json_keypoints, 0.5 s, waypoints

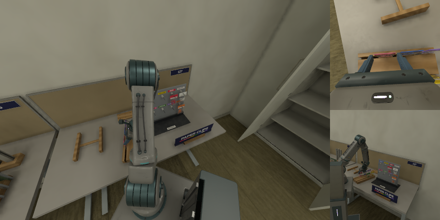R 363 -234 115, 48 30 -83, 53 -85 0, 69. Base. Head -69 43. Camera -47 72 787, 26 -69 -68, -94 -35 0
{"arm": {"points": [305.3, -270.2, 213.8, 339.3, -196.5, 114.9, 386.1, -272.2, 114.6]}, "base": [0.0, 0.0, 0.000], "head": [-1.210, 0.747]}

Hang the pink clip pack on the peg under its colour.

{"arm": {"points": [316.4, -262.9, 193.6, 350.6, -189.3, 94.6, 397.3, -265.0, 94.4]}, "head": [-1.207, 0.747]}
